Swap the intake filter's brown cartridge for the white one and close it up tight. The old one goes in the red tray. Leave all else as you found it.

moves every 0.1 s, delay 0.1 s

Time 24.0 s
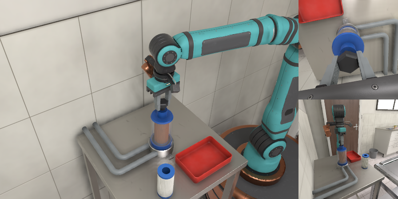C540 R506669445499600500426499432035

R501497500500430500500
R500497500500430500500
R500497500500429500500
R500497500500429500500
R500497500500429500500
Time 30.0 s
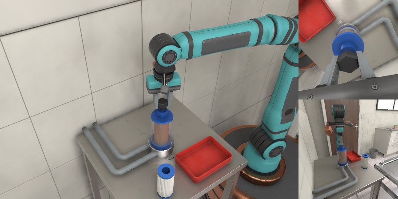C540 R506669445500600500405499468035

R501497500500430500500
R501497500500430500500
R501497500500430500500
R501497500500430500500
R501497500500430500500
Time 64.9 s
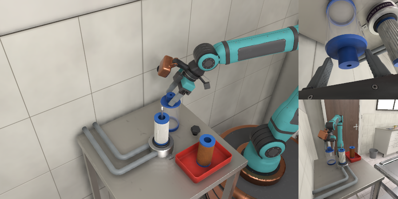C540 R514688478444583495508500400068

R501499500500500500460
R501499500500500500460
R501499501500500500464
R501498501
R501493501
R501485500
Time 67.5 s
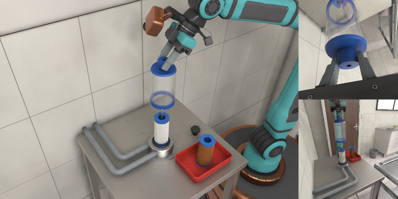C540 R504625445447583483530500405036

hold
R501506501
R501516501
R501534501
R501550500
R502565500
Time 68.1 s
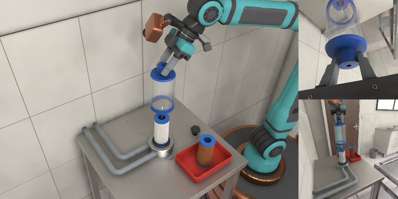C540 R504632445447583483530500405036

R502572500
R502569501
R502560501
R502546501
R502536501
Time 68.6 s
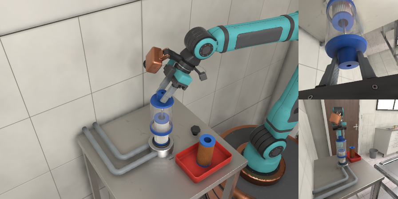C540 R504661445447583483530500405036

R502531500
R502531500
R502528500
R501522501
R501514501
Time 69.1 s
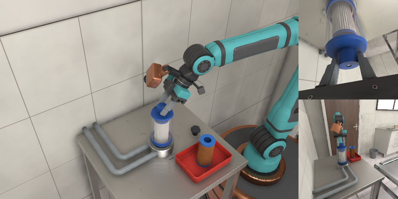C540 R504675445447583483530500405037

R501509501
hold
hold
R501500500
hold
hold
R501498500500500500500
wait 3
R501499501500500500532
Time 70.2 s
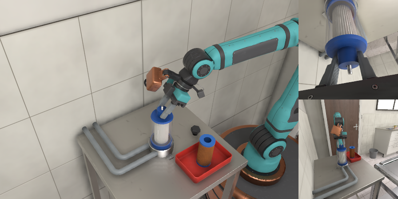C540 R504678445447583483530500405036

hold
hold
R501499500
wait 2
R505494501
R510488503500499500500
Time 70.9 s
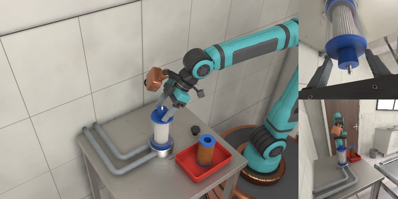C540 R504678445447583483530500405068

R517479506500497500500
R523475508500494499490
R530480511501483496500
R536490513503470494500
R539501514506459492500
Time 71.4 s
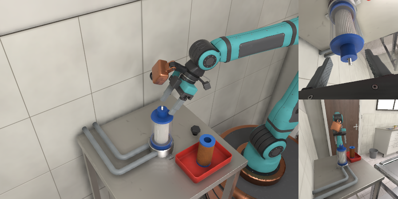C540 R511671447449584480537500407068

R539508514507452491500
R538514515509448491500
R537518516510446492500
R536522516511446494500
R534525517512445495500
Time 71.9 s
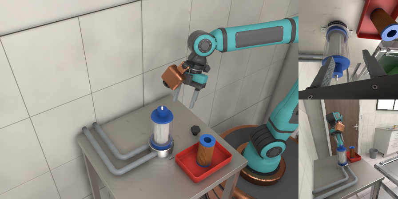C540 R527674453479591465587501451058

R530529517513445497500
R526531516513445499500
R522533515513445502500
R519535514513445504500
R515536512512446506500
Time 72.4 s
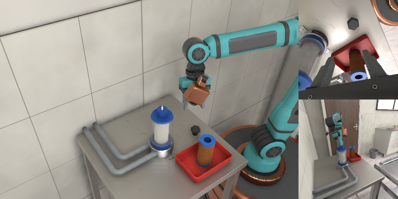C540 R539686460506597477596501529058

R512537511510446507500
R508537508508449508500
R505538507507452509500
R503534504505464507500
R502528503503476505500
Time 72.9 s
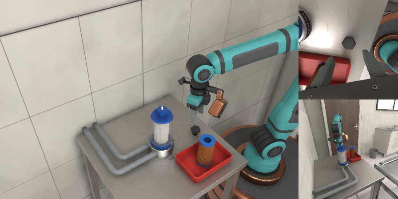C540 R543703464504600497548501588058

R501518501
R501509500500495501500
hold
hold
hold
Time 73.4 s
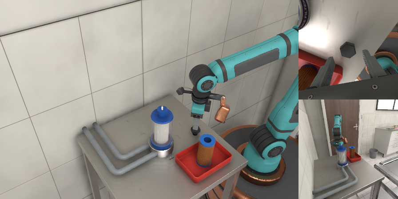C540 R544711465500600500527500596058

R501506501
R501514501500501501500
R500526500
R500532500500502500500
R501531500
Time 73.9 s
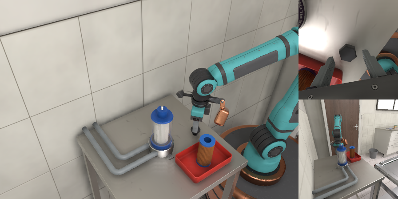C540 R544716465500600500528500596058

R501523501
R502512501
hold
hold
hold
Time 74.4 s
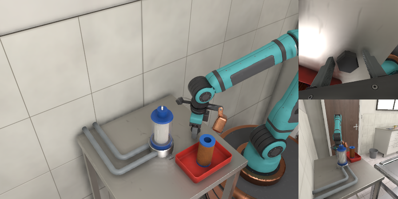C540 R544724465500600500529500596058

R500499500500500500460
R500499500500500500460
R501499500500500500460
R501499500500500501490
R501498500500500501490
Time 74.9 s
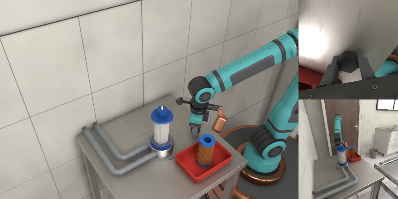C540 R544724465500600500529500596035

R501492500500500500490
R500484500
R499468500500499500500
R496454498500497500500
R490439495500494500500
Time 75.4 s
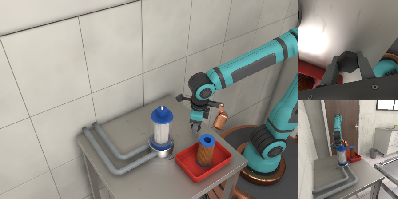C540 R543718465500600500529500596035

R483430491500491500500
R475426488500489500500
R470426485500488500500
R465428483500488500500
R461431480500488500500
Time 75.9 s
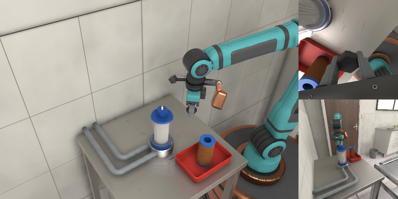C540 R534689460500600500515500599035

R456435477500487500500
R451441475500487500500
R449453474500489501500
R450468475500491501500
R461486480
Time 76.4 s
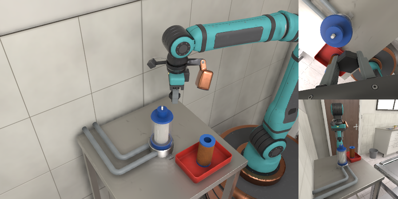C540 R515664450500600500497500600035

R474499486500497500500
R488504493
hold
hold
hold
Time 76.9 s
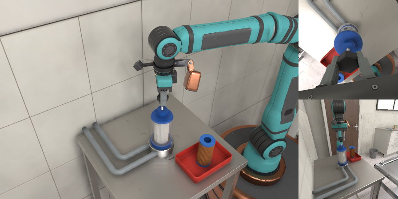C540 R506663446500600500494500600035

R500504500
R500509500
R501512500
R501513500
R501511500
R501509500
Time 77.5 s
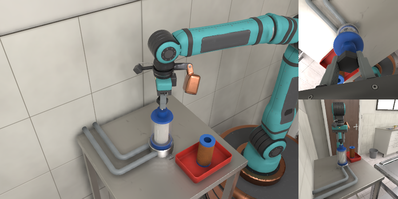C540 R506667446500600500494500600035

R501506500
hold
hold
R501501500500523500500
R501501500500546500500
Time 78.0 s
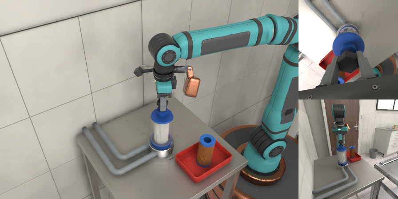C540 R506669446500600500494500600035

R501501500500564500500
R501501500500569500500
R501501500500570500500
R501501500500570500500
R501501500500571500500
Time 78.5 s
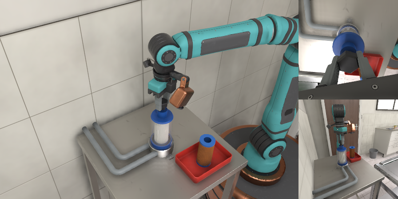C540 R506669446500600500568500573035

R500501500500571500500
R500501500500571500500
R500501500500571500500
R500501500500571500500
R500501500500571500500
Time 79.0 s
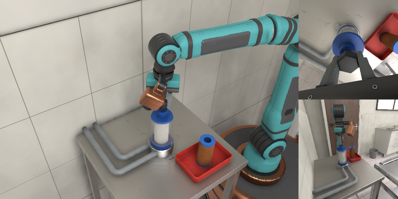C540 R506669446500600500598500479035

R500501500500571500500
R500501500501571500500
R500501500501571500500
R500501500500571500500
R500501500500571500500
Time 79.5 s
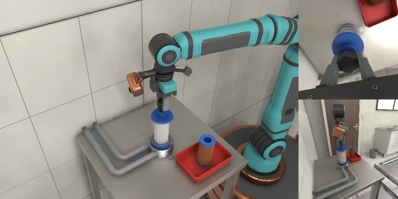C540 R506669446500600500531500405035

R500501500500571500500
R500501500500571500500
R500501500500571500500
R500501500500570500500
R500501501500570500500
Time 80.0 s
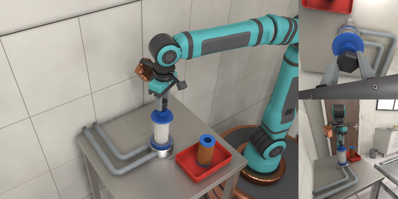C540 R506669446500600500434500425035

R500501501500571500500
R500501501500571500500
R500501501500571500500
R500501501500571500500
R500501501500571500500
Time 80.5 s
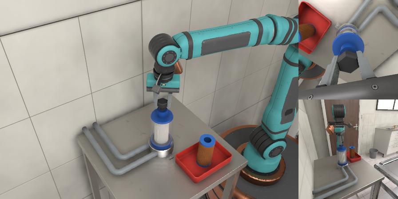C540 R506669445500600500402500517035

R500501501500567500500
R501501501500548500500
R501501501500526500500
hold
hold
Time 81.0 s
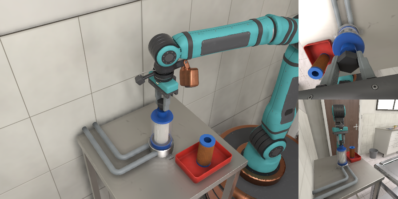C540 R506669446500600500446500584035

hold
hold
R501500501500500500515
R501500501500495500500
R501499501500476500500
R501498500500455500500
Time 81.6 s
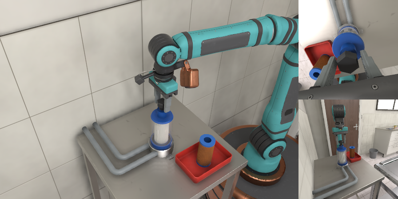C540 R506670446500600500446500584050

R501498500500439500500
R501499500500433500500
R501499500500430500500
R502499500500430500500
R501499500500429500500
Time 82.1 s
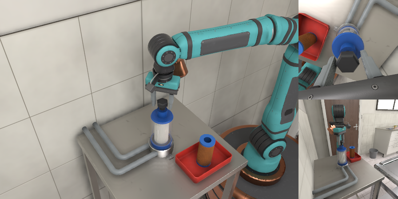C540 R506669446500600500402500519050

R501499500500430500500
R501499500500429500500
R501499500499430500500
R502498500499430500500
R501498500499430501500
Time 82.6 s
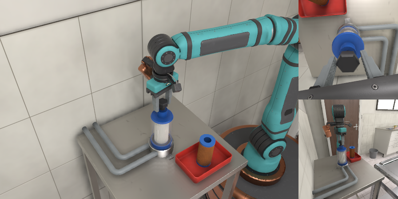C540 R506670446501600500434501425050

R501498500500429501500
R501499500500429501500
R501499500500429500500
R501499501500430500500
R501499501500430500500
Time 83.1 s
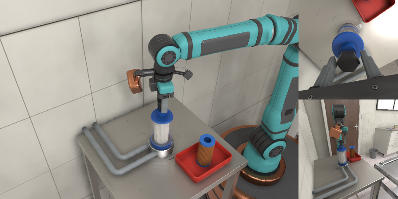C540 R506669446500600501531500405050

R502499501499430500500
R502499500499430500500
R501499500500430500500
R501499500500429500500
R501499500500429500500
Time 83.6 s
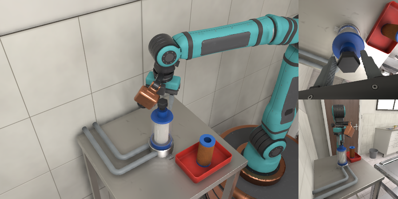C540 R506669446500600500598500478050

R501499500500429500500
R501498500500430500500
R501498500500431500500
R501498500500449499500
R501499500500471499460
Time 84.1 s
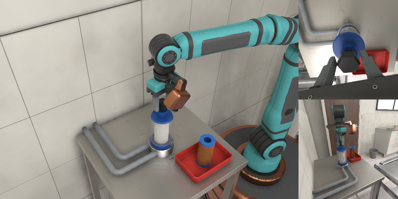C540 R506669446499600500568500573050

R501499500500490500460
R501500500500500500460
R501499500500519500490
R501499500500541500490
R501499500500559500490
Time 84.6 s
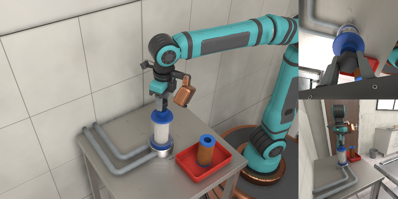C540 R506669446500600500552500586035

R501499500500568500500
R501499500500570500500
R501499500500570500500
R501499500500570500500
R501499500500570500500
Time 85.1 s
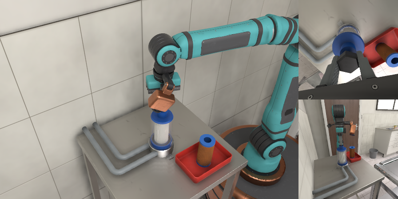C540 R506669446500600500600500509035

R501499500500571500500
R500499500500571500500
R500499500500571500500
R500499500500570500500
R500499500500570500500
